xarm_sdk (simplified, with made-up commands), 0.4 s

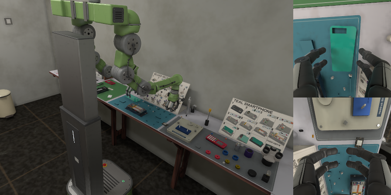R 485 -301 100, 0 1 -100, -100 0 0, 18, tips 19 -17 131, 18 17 131, -18 17 130, -18 -17 131. L 541 172 48, -1 1 -100, 100 -8 -1, 83, tips 19 50 147, 18 -49 147, -18 -49 146, -18 49 147. Base. Camera -614 -896 807, 71 55 -45, 64 -77 7
right.set_servo_cartesian([484.9, -300.6, 99.7, 179.9, 0.5, -90.0])
right.set_gripper_position(123)
right.move_thumb(18.7, -17.0, 130.9)
right.move_index(18.4, 17.3, 130.6)
right.move_middle(-18.4, 17.3, 130.5)
right.move_ring(-18.4, -17.4, 130.5)
left.set_servo_cartesian([540.9, 171.6, 48.2, -179.6, -0.4, 85.2])
left.set_gripper_position(561)
left.move_thumb(18.7, 49.9, 146.8)
left.move_index(18.4, -49.4, 146.8)
left.move_middle(-18.4, -49.0, 146.4)
left.move_ring(-18.4, 49.1, 146.5)
base.move(0.0, 0.0, 0.0)

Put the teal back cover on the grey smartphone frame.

right.set_servo_cartesian([484.8, -300.8, 99.8, 179.9, 0.5, -90.0])
right.move_thumb(18.7, -16.9, 130.9)
right.move_index(18.4, 17.4, 130.6)
right.move_middle(-18.4, 17.4, 130.4)
right.move_ring(-18.4, -17.9, 131.1)
left.set_servo_cartesian([541.0, 172.5, 45.6, -179.8, -0.3, 85.1])
left.set_gripper_position(564)
left.move_thumb(18.7, 49.7, 146.8)
left.move_index(18.4, -50.0, 146.8)
left.move_middle(-18.4, -49.1, 146.4)
left.move_ring(-18.4, 49.4, 146.5)
base.move(0.0, 0.1, 0.0)
